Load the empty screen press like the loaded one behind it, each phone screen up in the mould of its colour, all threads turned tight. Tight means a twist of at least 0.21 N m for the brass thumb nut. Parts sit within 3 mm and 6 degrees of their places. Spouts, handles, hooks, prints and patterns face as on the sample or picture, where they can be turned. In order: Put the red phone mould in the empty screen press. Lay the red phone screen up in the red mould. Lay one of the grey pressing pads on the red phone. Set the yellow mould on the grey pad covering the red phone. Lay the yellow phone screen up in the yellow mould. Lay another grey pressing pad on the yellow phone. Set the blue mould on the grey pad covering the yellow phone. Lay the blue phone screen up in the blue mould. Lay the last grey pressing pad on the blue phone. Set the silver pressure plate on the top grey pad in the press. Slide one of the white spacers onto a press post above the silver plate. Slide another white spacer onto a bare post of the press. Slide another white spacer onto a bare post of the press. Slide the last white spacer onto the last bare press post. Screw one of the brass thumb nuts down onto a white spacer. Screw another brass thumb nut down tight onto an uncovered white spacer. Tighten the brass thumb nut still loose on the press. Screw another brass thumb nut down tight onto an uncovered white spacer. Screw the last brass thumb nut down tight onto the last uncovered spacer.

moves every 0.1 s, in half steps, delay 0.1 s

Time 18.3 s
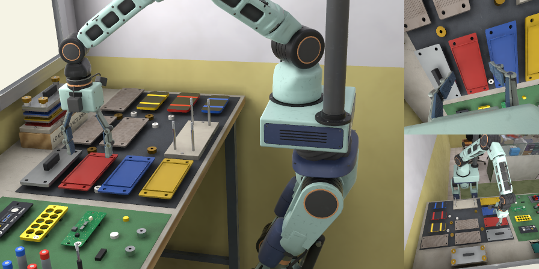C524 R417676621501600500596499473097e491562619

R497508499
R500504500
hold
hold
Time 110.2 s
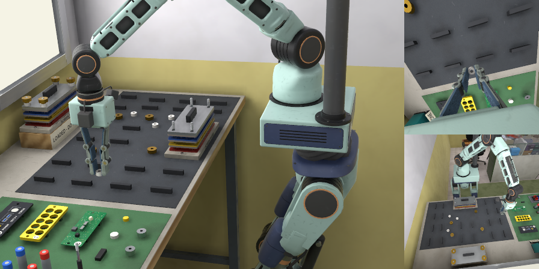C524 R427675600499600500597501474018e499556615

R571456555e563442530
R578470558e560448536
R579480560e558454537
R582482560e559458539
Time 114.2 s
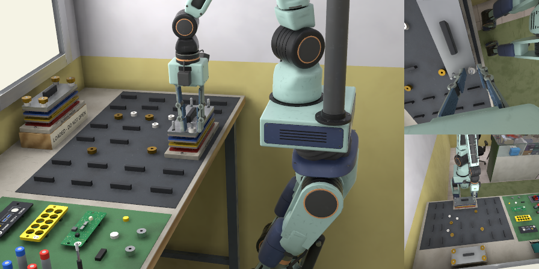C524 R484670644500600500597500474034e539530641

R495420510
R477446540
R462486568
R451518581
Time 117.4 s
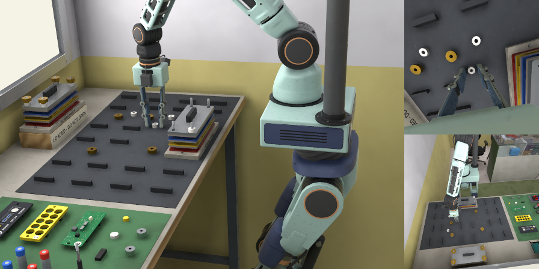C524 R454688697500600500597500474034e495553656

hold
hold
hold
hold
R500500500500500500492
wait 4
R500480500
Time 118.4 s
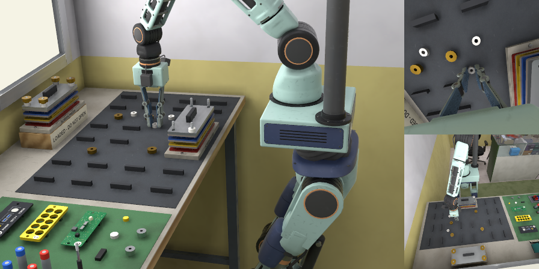C524 R454688697500600500597500474019e495553656

R502458496
R507436484
R510422470
R516422450
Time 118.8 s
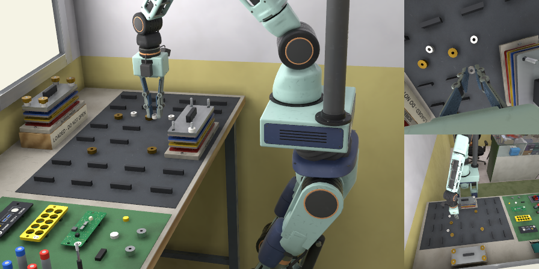C524 R454678695499600500597501474019e501548654

R524434431
R528456419
R531470413e559468462
R532478410
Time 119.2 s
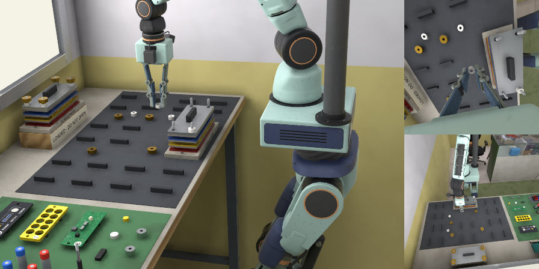C524 R460665679499600500597501474019e515538646

R531480408
R531482408
R531484408
R526490420
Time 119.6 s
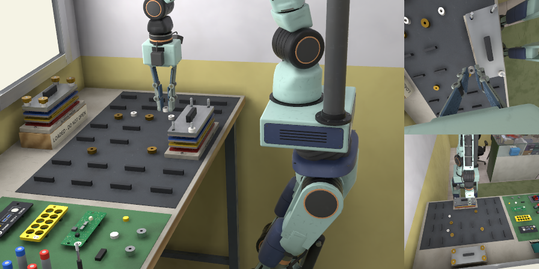C524 R467661659500600501597501474019e528533640

R520498441
R513506464
R506508480
R503506493
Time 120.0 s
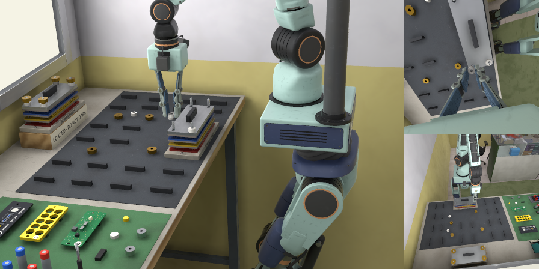C524 R471661648500600500597500474019e535531639

hold
R500500500
hold
R500502500
R500508500
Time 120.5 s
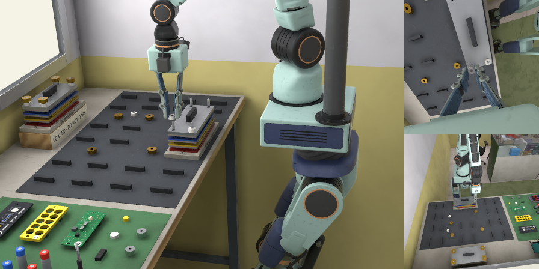C524 R471661647500600500597500474019e535531639

R500516500
R498522501
R498524501
R500526500
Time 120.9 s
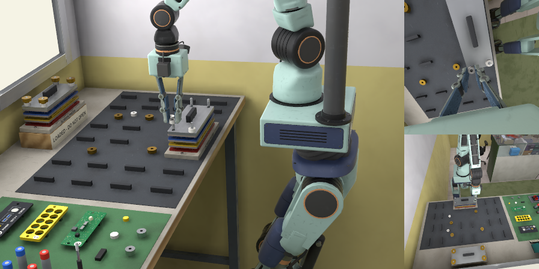C524 R471665647500600500597500474019e532532638

R500526500
R500520500
R500512500
hold
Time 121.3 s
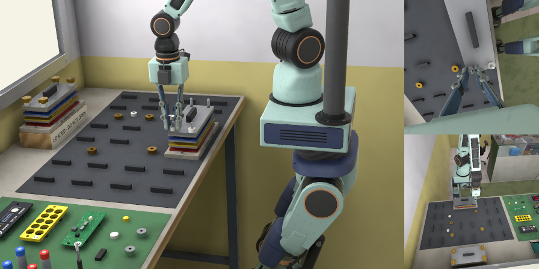C524 R471670647500600500597500474019e528533637

hold
R500502500500500500515
hold
hold
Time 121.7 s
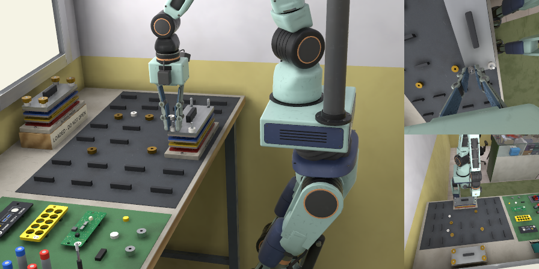C524 R471670647500600500597500474022e527533637

hold
hold
hold
R500478500
R500452500
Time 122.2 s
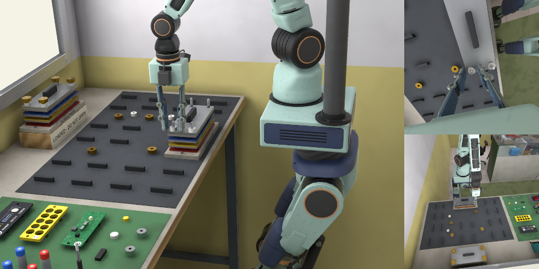C524 R471670647500600500597500474034e527533637

R499426506
R493416519
R475452548
R461496578e457512491
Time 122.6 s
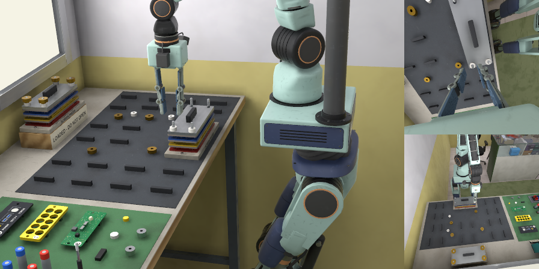C524 R471656649500600500597500474034e538530641

R454526589
R457534590
R457540594
R456542593
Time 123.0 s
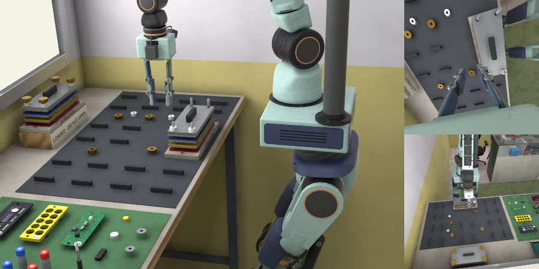C524 R462658667500600499597499474034e525534640

R455540591
R457538590
R458538589
R456540593
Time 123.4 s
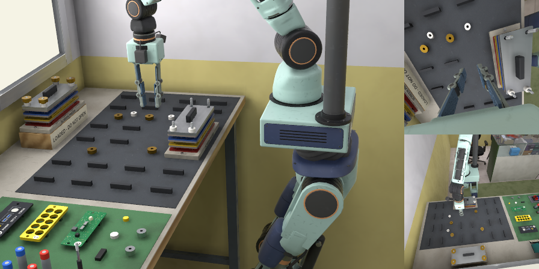C524 R452667687501600499597499474034e507543647

R455538591
R457538587e446556545
R460536583
R461534578
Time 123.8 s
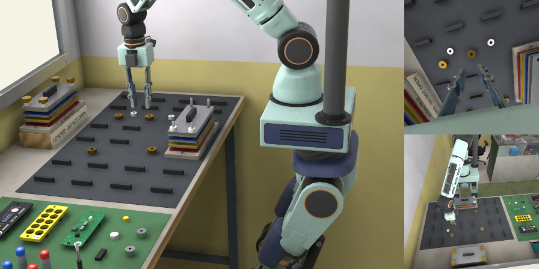C524 R442676707501600499597499474034e494555658

R469526561
R481518542
R489508523
R492504514
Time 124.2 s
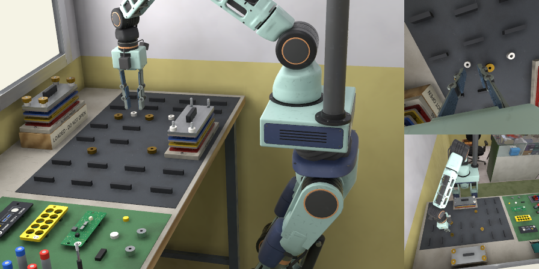C524 R435682721500600499597499474034e487565667

R495504508
R498502504
R498500501
hold
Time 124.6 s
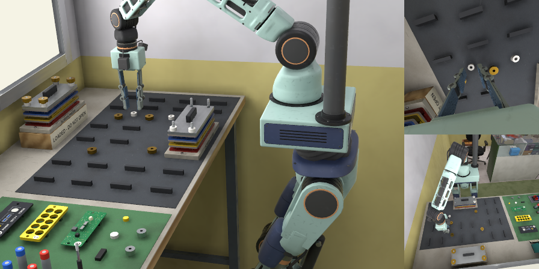C524 R434683723500600500597500474034e486567669

hold
R500512500
R498522501
R498524501
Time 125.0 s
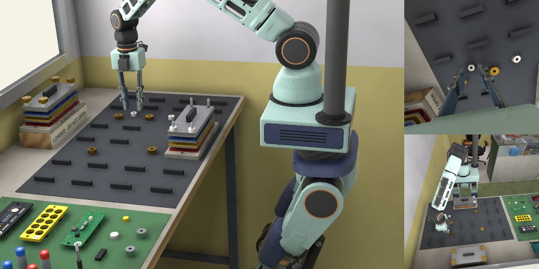C524 R434684723500600500597500474034e486567669

R498520501
R498512501
R498508501
R500504500
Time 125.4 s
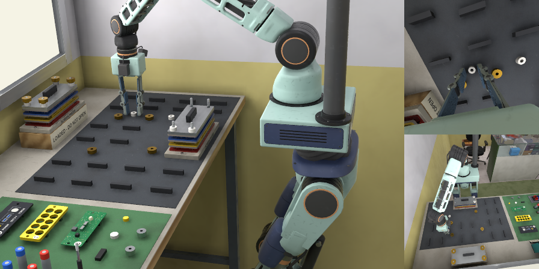C524 R434688723500600500597500474034e485570670

hold
hold
R500500500502500499479
hold
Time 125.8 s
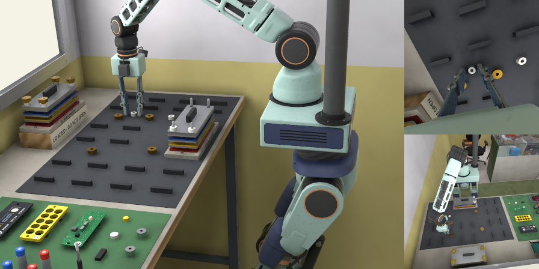C524 R434688723500600500597500474034e485570670

R500500500500500500500
hold
hold
hold
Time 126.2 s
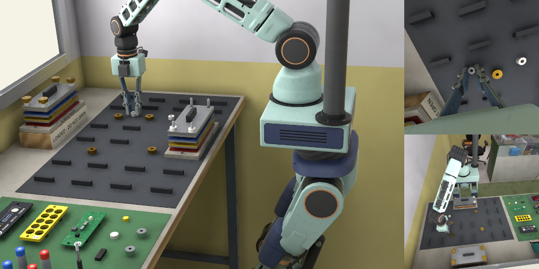C524 R434688723500600500597500474018e485570670

R500500500500500500494
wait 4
R500476500
R502450499
R510422494e525458480
R522408486e534444472
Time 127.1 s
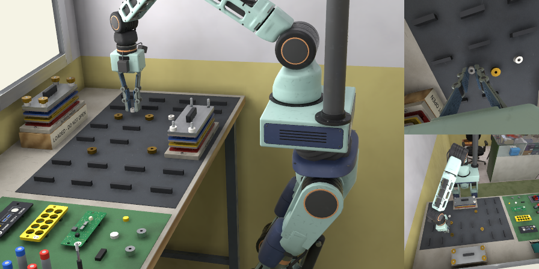C524 R434683723500600500597500474018e486567669

R546410472e549432465
R568428461e560428461
R586454452e568430461
R592476448e570438464
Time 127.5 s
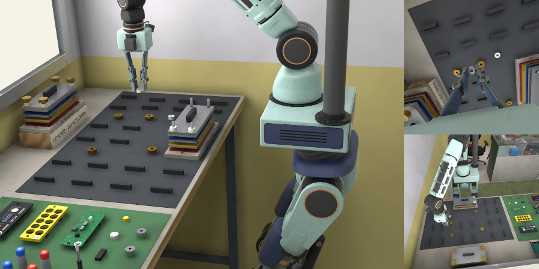C524 R443665717499600501597501474018e497552661

R595488444e570446469
R596492443e575450470
R596492443e580454474
R598492445e585458478
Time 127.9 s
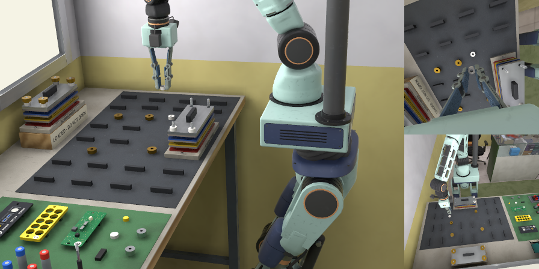C524 R461661707499600501597501474018e514539654

R598494445
R596496446
R583498451
R566504462
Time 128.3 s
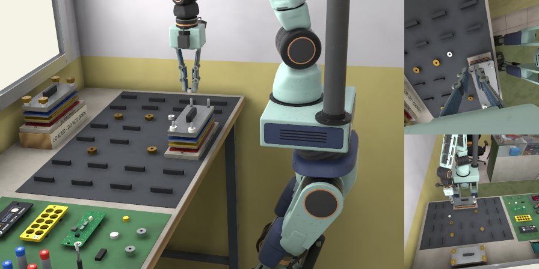C524 R485659694499600501597501474018e535530650

R542510477
R522512486
R509506495
hold
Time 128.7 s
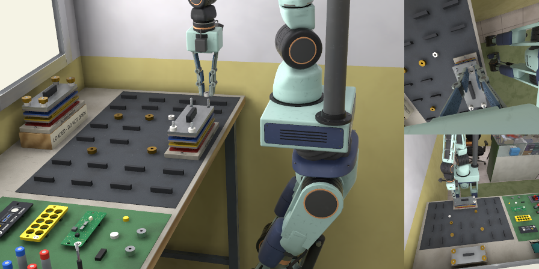C524 R496661688500600500596500474018e546528651

hold
R498508501
R500516500
R500524500
